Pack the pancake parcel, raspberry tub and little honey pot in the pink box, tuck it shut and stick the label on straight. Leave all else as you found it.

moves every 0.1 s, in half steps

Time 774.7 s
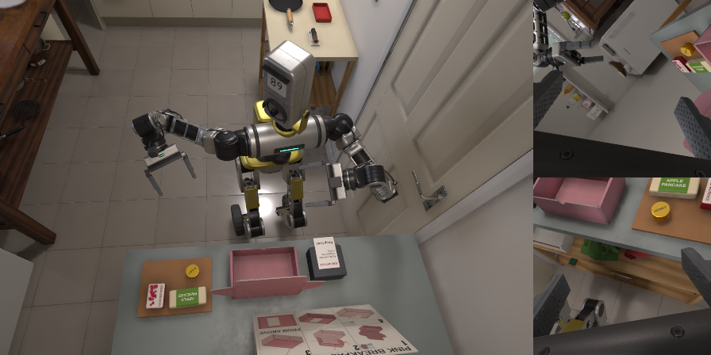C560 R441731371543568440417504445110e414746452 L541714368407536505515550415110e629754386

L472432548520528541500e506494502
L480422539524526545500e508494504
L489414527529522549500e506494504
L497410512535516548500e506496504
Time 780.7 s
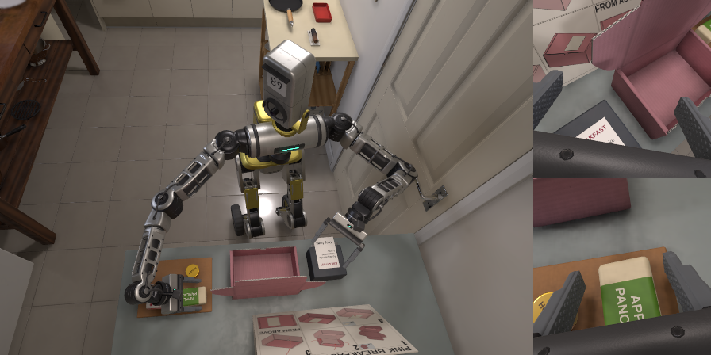C560 R461779293570571510514500401077e431743360 L564739318449560439423500564110e641738394

hold
R502504500
R506512502
R506524502
R504530502
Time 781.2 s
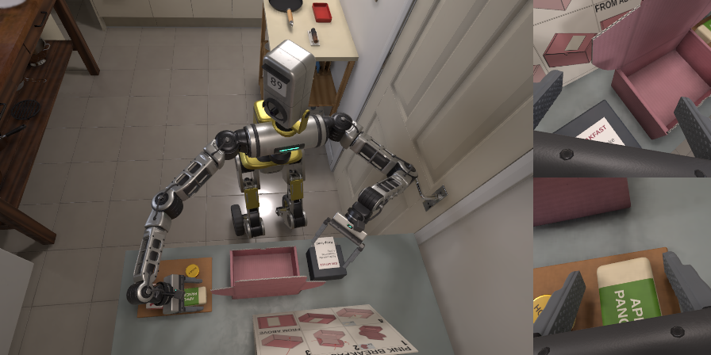C560 R462782294570571510514500401077e431744360 L564739318449560439423500564110e641738394

R502528500
R502518500
R500510500
hold
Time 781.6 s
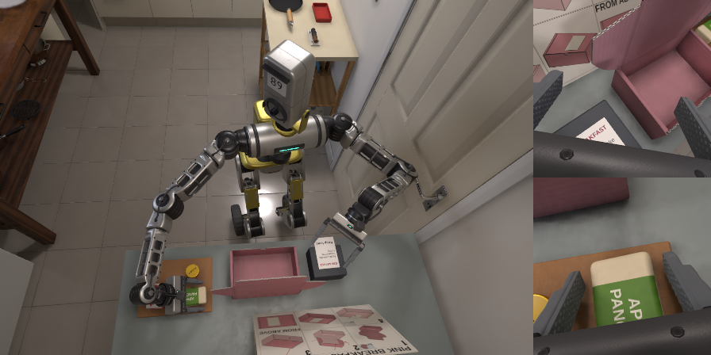C560 R462786294570571510514500401077e431746360 L564739318449560439423500564110e641738394

hold
R500500500500502500478
hold
hold
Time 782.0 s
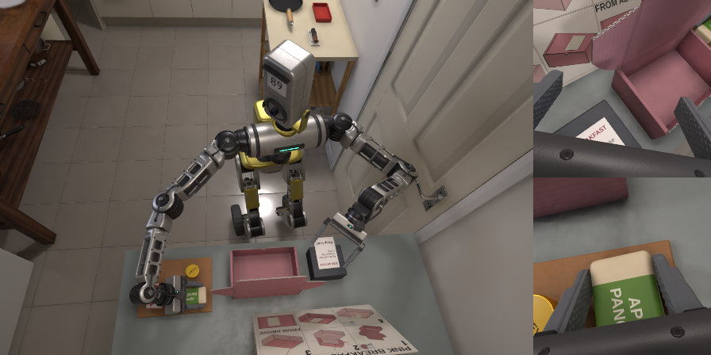C560 R462787294570571509513500401058e431746360 L564739318449560439423500564110e641738394

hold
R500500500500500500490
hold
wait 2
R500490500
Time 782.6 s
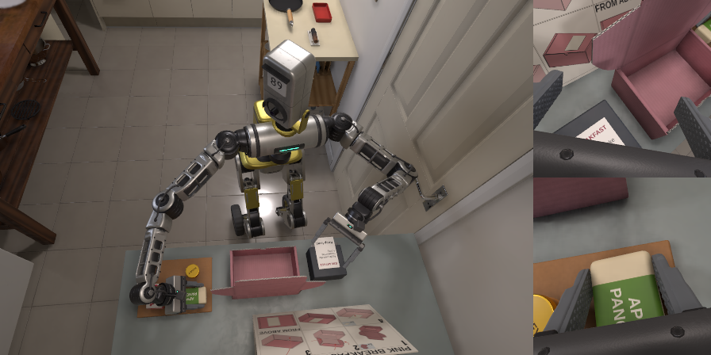C560 R462787294570571509513500401058e431746360 L564739318449560439423500564110e641738394

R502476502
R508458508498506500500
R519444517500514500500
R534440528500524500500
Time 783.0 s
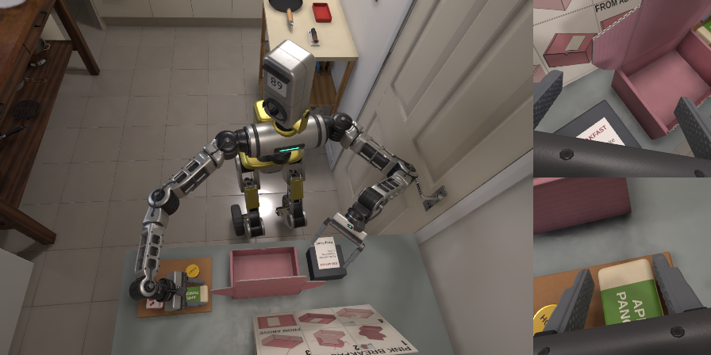C560 R464778295570571506508500400058e426743364 L564739318449560439423500564110e641738394

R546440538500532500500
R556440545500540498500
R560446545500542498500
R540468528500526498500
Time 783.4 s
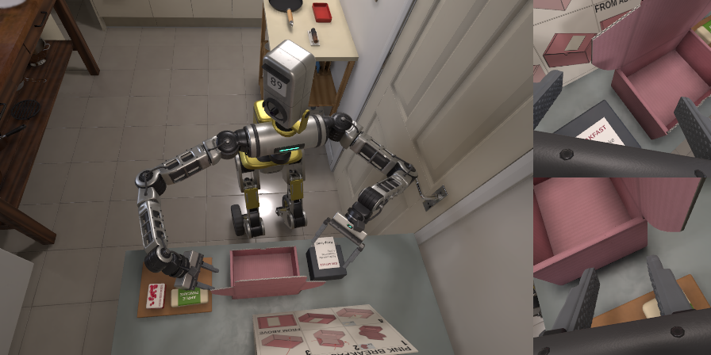C560 R475766304569571486480500402048e414739379 L564739318449560439423500564110e641738394

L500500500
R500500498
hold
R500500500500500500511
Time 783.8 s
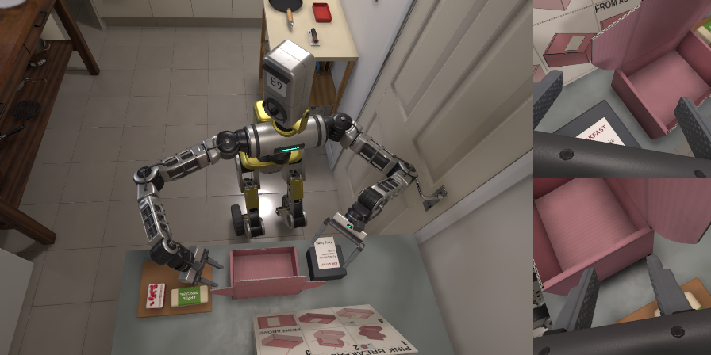C560 R477765305569571483477500403048e413738381 L564739318449560439423500564110e641738394

R490504495500496500500
R475510487500488500510
R455518474500476500500
R438526463500466500500
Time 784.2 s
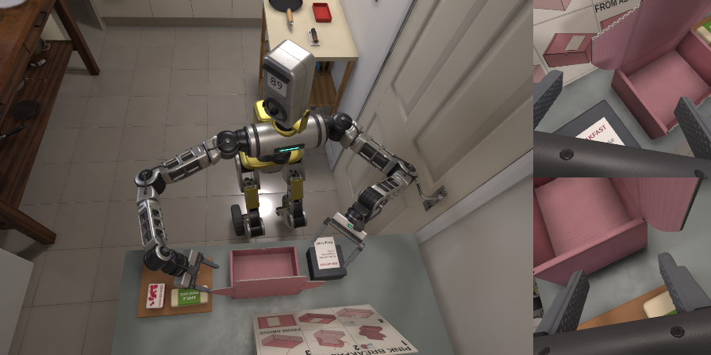C560 R472767302570571490486500401069e415740377 L564739318449560439423500564110e641738394

R434532461500464500500
R440536467500466500500
R465538478500474500500
R491540488500484502503
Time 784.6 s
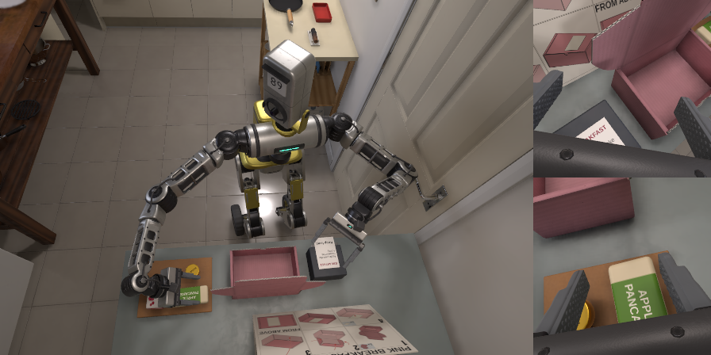C560 R460774296571570507510500400069e427742363 L564739318449561439423500564110e641738394

R506536496
R510526499
R508514500500500500500
R504504500
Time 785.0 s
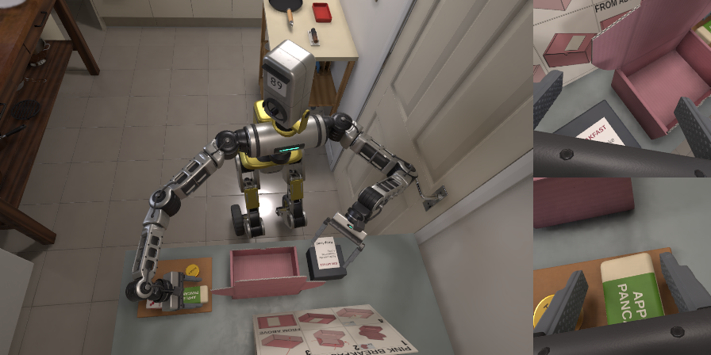C560 R461780295570571509513500401072e429744362 L564739318449560439423500564110e641738394

hold
hold
R504504500
R508510500
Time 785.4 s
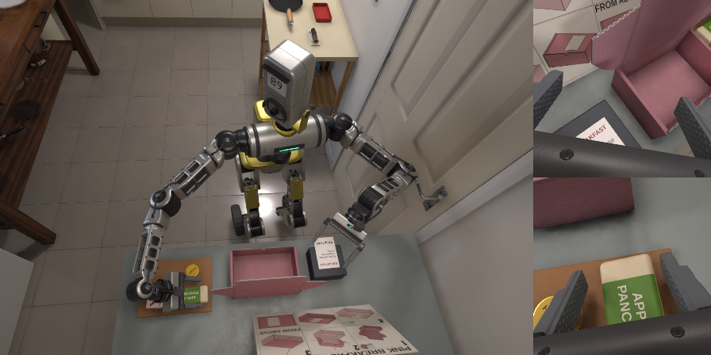C560 R462780295570571509513500401072e429744362 L564739318449560439423500564110e641738394

R510522497
R508528498500502500500
R504528500
R500520500
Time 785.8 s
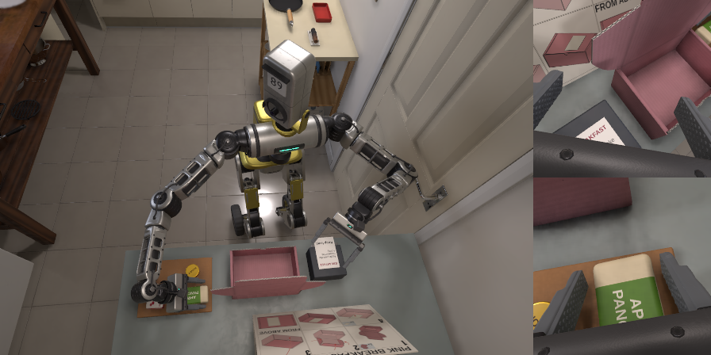C560 R464785295570571509512500401072e429747362 L564739318449560439423500564110e641738394

R500510500
hold
hold
R500500500500500500483
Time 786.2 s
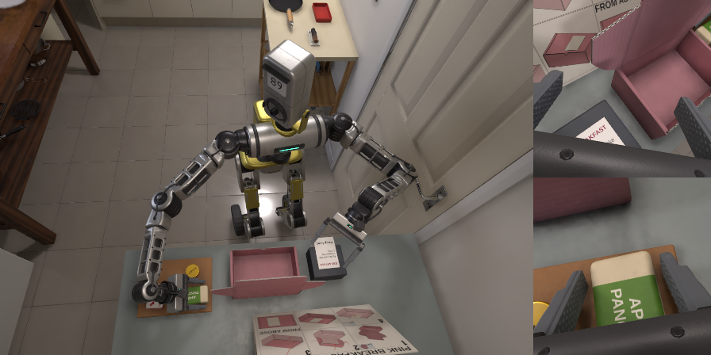C560 R464787295570571509512500401072e429747362 L564739318449560439423500564110e641738394

hold
hold
hold
R500500500500500500490
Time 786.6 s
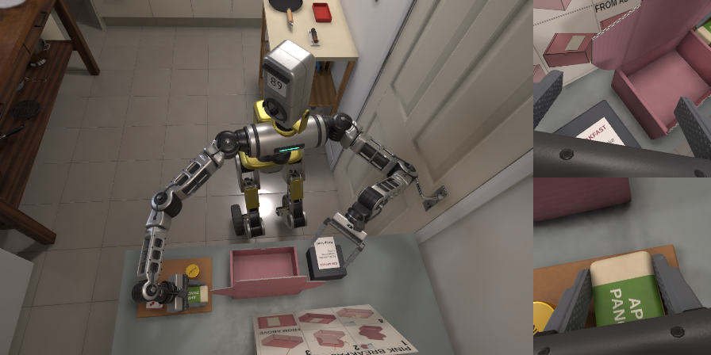C560 R464787295570571508512500401058e429747362 L564739318449560439423500564110e641738394

hold
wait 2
R500490500
R500478502
R508458508500506500500
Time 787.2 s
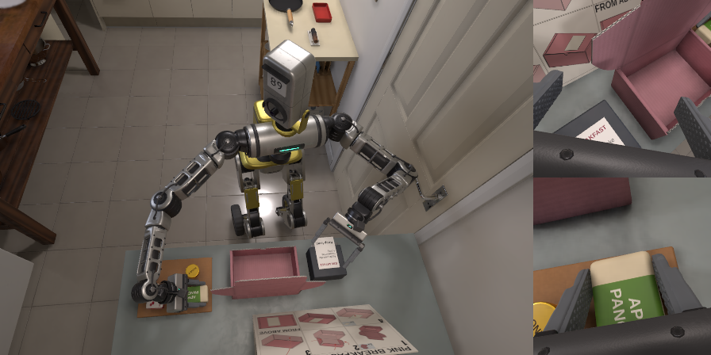C560 R464785295570571509512500401058e429746362 L564739318449560439423500564110e641738394

R519444515500514500500
R534436528500524500500
R546436540500534500500
R556438545500542500500
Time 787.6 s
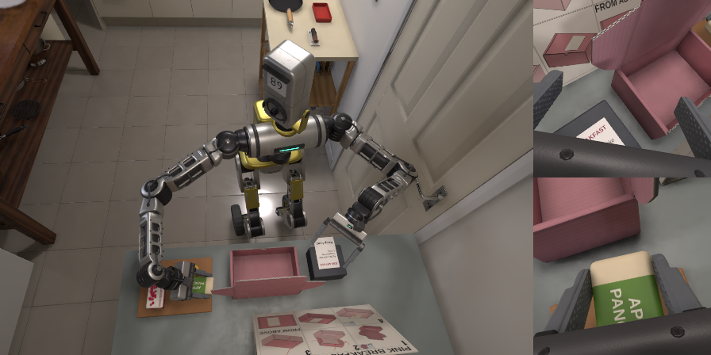C560 R470772300570571496495500400058e418742373 L564739318449560439423500564110e641738394

R562440545500546498500
R568456536500548498500
R569472526500550500500
R573488516500550500500
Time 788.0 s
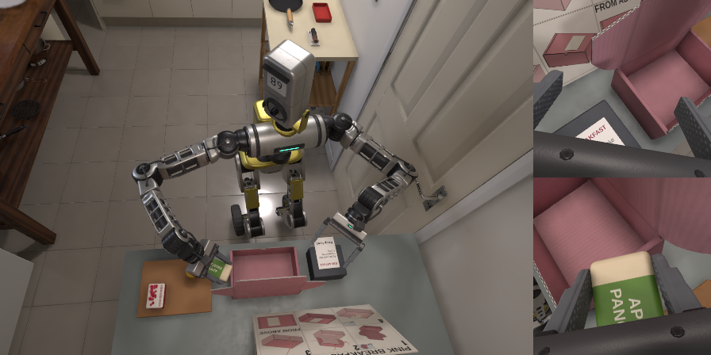C560 R485763308564571471460500408058e411737384 L564739318449560439423500564110e641738394

R573494510500550498500
R573498508502552498500
R570500506502552500500e527504450
R570500504500552500500e543510434
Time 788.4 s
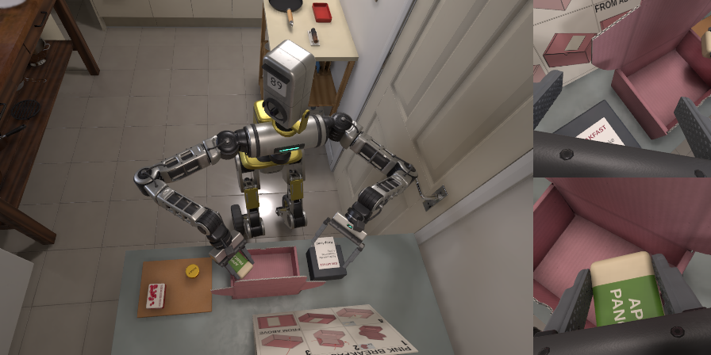C560 R500762310549571450429500430058e415738378 L564739318449561439423500564110e641738394

R570498500500552500500
R570502490500554498500
R571504478500554498500
R568506468500552500500
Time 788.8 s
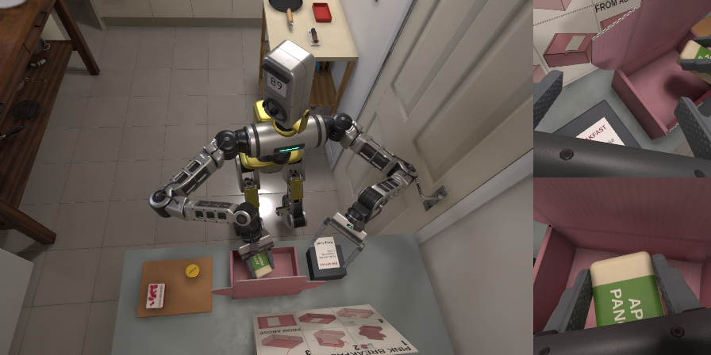C560 R516763308527571435408500462058e432742358 L564739318449561439423500564110e641738394

R566506462500548500500
R553506471500538500500
R535504482500526500500
R517502489500514500500
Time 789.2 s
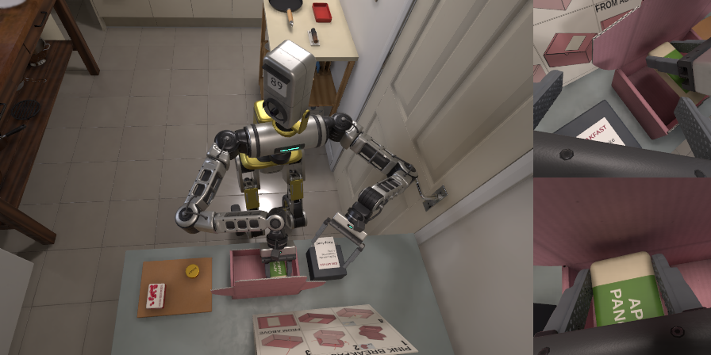C560 R527764302507571430401500490058e453743347 L564739318449561439423500564110e641738394

hold
hold
hold
R498510500
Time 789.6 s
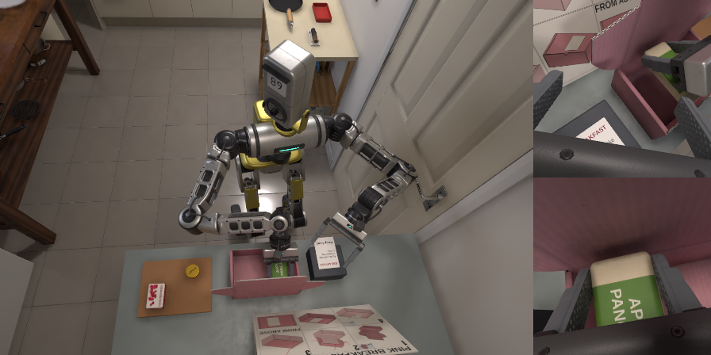C560 R528764302506571429400500492058e455743347 L564739318449560439423500564110e641738394

R498524500
R498544498
R500558498
R500568500
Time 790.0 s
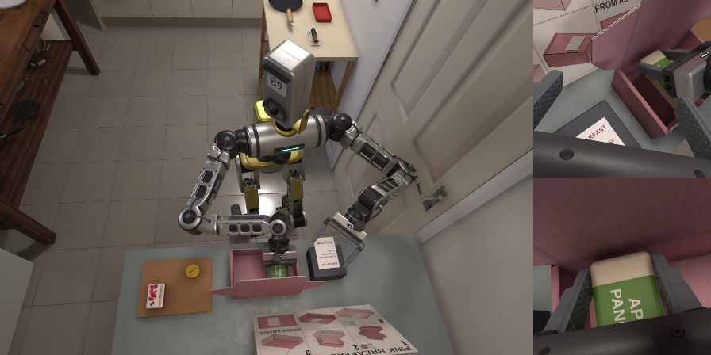C560 R528773301506571430400500492058e454748348 L564739318449560439423500564110e641738394

R498568500
R498558500e490522509
R500546502e494516506
R500530502e498512504
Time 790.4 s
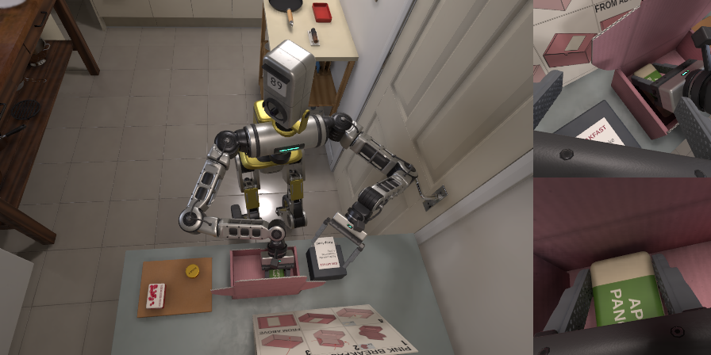C560 R527786301506571429400500492058e453753349 L564739318449560439423500564110e641738394

R500518500500500500510e500506502
R500506500500500500508
hold
hold
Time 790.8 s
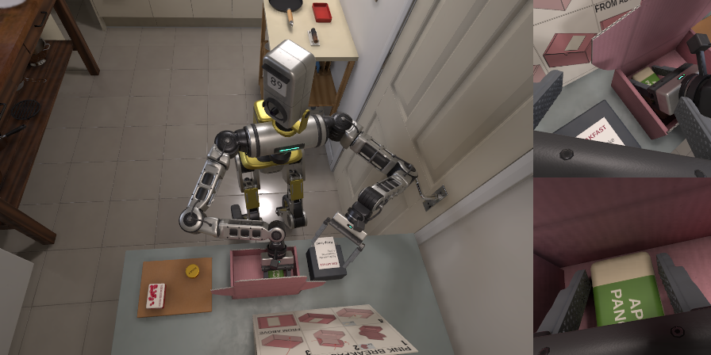C560 R527788301506571429400500492066e453754350 L564739318449560439423500564110e641738394

hold
hold
R500486500
R500470500
R500446500
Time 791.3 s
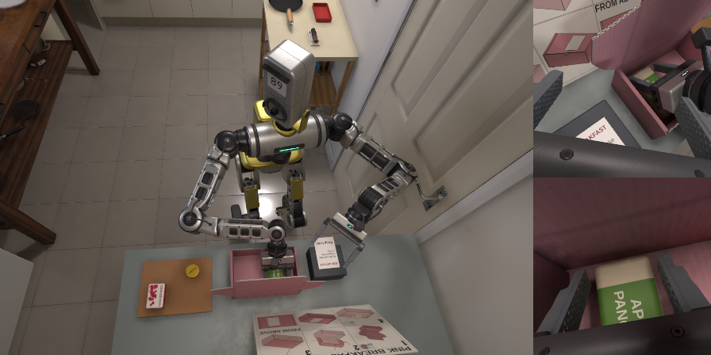C560 R527785301506571429400500492066e453752349 L564739318449560439423500564110e641738394

R496428500500500500503
R482422499
R462428496
R434442494
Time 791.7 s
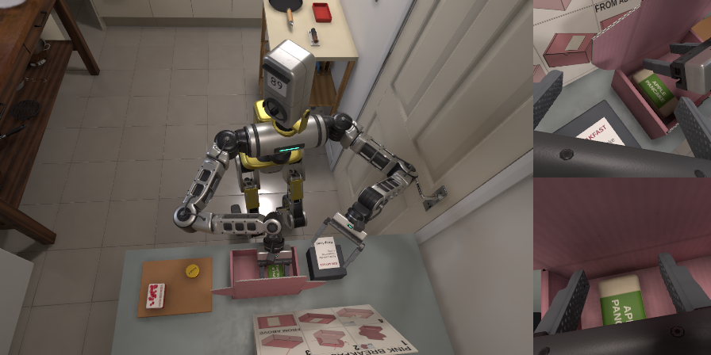C560 R523769301506571429400500492069e450746349 L564739318449560439423500564110e641738394

R407458491
R391470490
R387476490500502500504e407478561
R385484490
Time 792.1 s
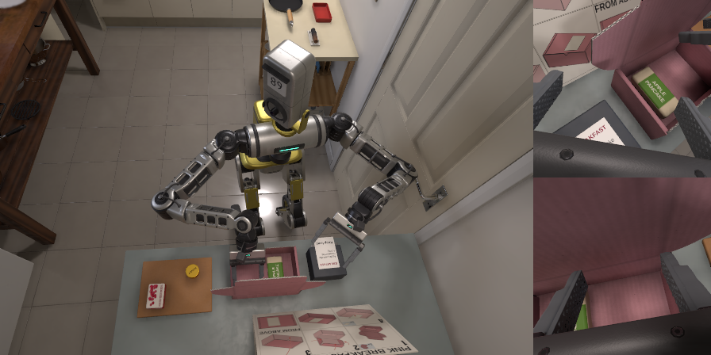C560 R498761299506570429400500492073e432741359 L564739318449560439423500564110e641738394

R383492490
R381498488
R381500488500502500504
R381500490
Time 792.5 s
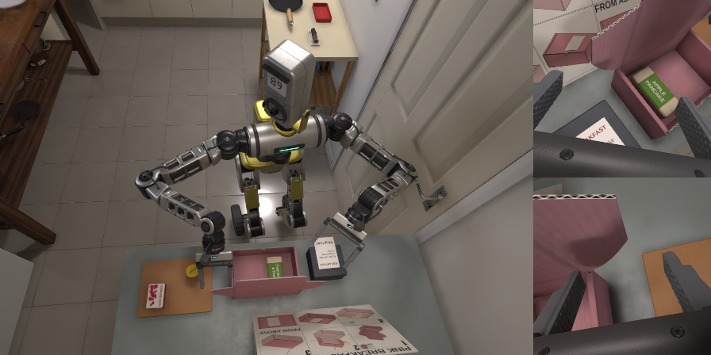C560 R476761297505571429400500493077e416738376 L564739318449560439423500564110e641738394

R381502490
R383506490
R385512488500502500503
R387526490
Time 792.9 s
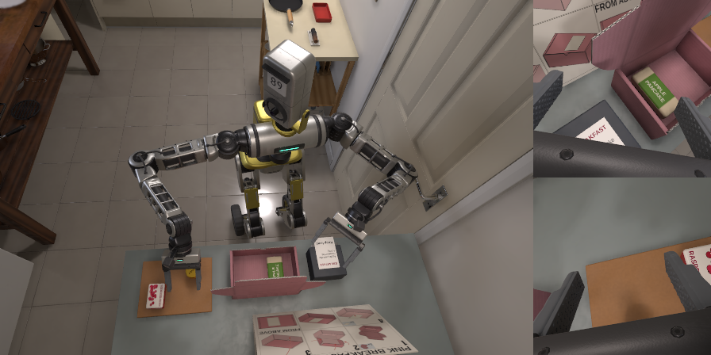C560 R447763294505571429400501494080e408733392 L564739318449560439423500564110e641738394

R389536490
R397542489
R411548487
R437550479
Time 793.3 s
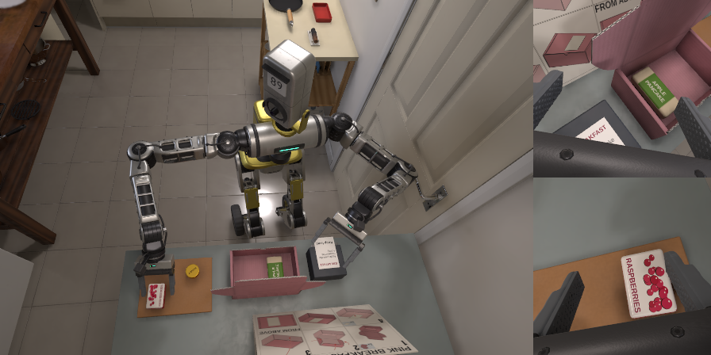C560 R427772291505571429400501494080e406731400 L564739318449560439423500564110e641738394

R463546476
R485536479
R495524484
R502512492
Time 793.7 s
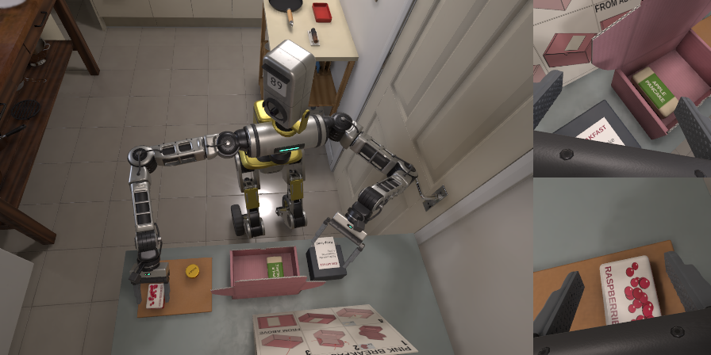C560 R423779287505571429400500494080e406733397 L564739318449560439423500564110e641738394

hold
hold
hold
R498504498
R498510494500502500500
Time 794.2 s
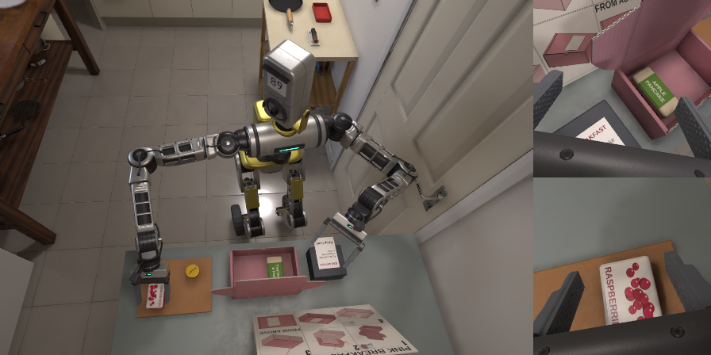C560 R423780287505571429400500494080e406733396 L564739318449560439423500564110e641738394

R498522494
R498530496
R498528498
R500520498
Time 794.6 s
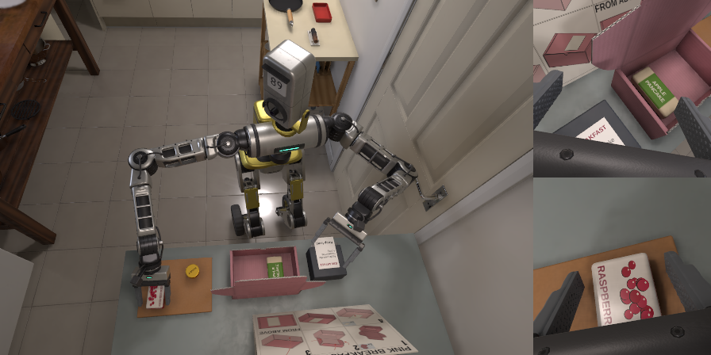C560 R423784286504571429400500495080e407734395 L564739318449560439423500564110e641738394

hold
hold
hold
R500500500500500500473
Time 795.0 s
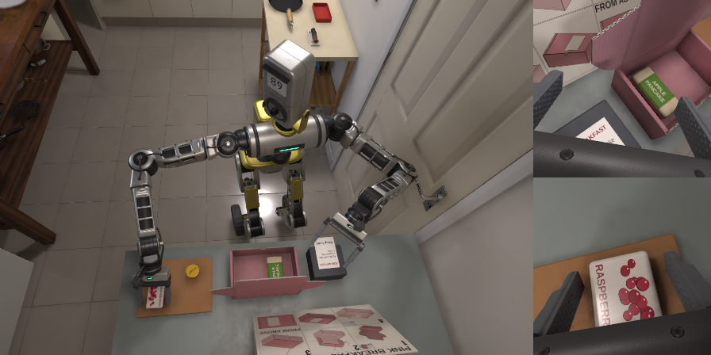C560 R423786286504571429400500495080e407734394 L564739318449560439423500564110e641738394

hold
hold
hold
R500500500500500500490
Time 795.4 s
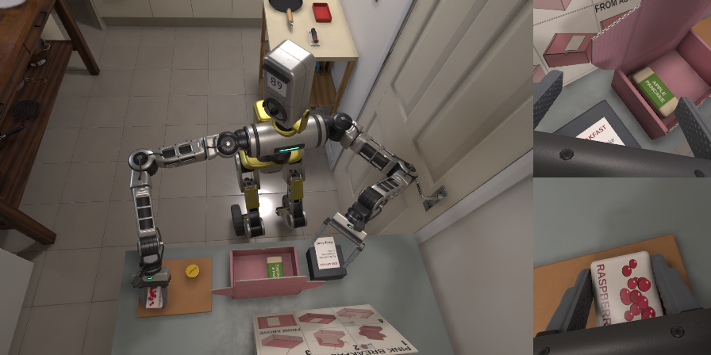C560 R423786286504571429400500495056e407734394 L564739318449560439423500564110e641738394

hold
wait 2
R500490500
R502478502
R511460509
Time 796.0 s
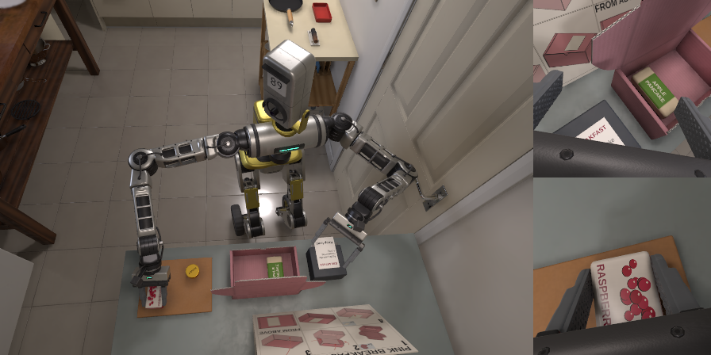C560 R423785286504571429400500495055e407734395 L564739318449560439423500564110e641738394

R523444519
R542436534
R561434547
R573438554500498500500e493492526
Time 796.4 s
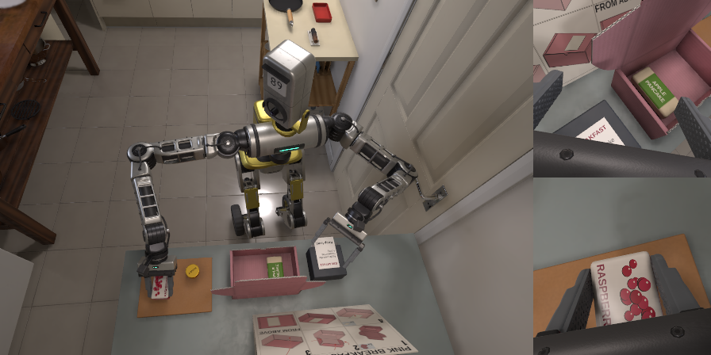C560 R432771293504570429400500495055e406730400 L564739318449560439423500564110e641738394

R581444554e495500514
R591458545
R602474535502498500500
R611490524
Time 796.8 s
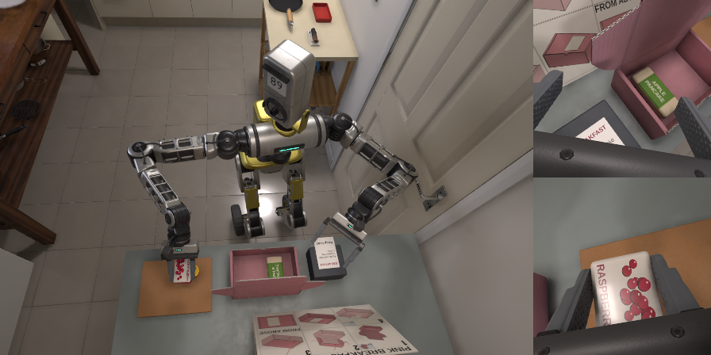C560 R451762303504571429400500494055e406731399 L564739318449560439423500564110e641738394

R617498520
R617500518
R617500512500498500500
R614502500
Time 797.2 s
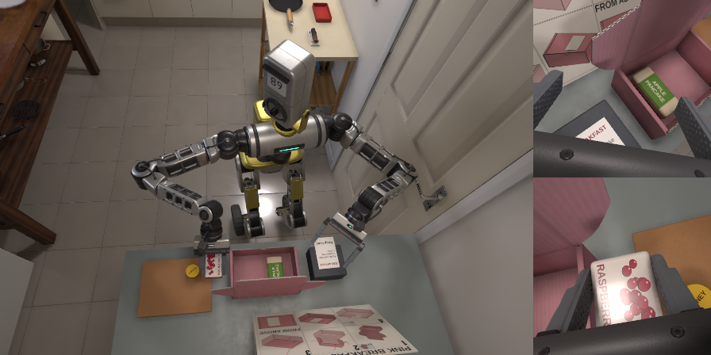C560 R476762307505571430400500493055e413737381 L564739318449561439423500564110e641738394

R614506488500498498500e569520400
R607510474e577518408
R596508467500498500500
R573508470
